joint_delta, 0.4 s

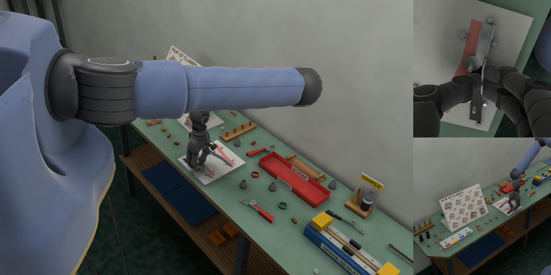R joints 72 53 -107 108 -61 -21 -11, 611 -330 35, 3 1 -100, -88 48 -2, 0, tips 0 -10 176, 15 9 177, -15 9 177. Torso joints 911. Base. Camera -581 -576 1163, 77 14 -63, 20 -98 2

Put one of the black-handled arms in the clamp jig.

R500500500500501500499505t500495500i500505500m500505500 B500500500
